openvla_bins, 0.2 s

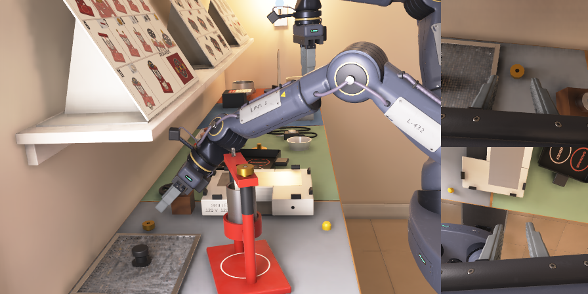R 225 -192 1239, 7 96 28, -11 -28 95, 32. L -128 125 1113, -65 70 31, 14 -29 95, 47. Base. Camera 500, -7 -96 -28

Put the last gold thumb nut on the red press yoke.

128 128 128 128 128 128 75 119 142 137 128 128 128 110 128 128 128
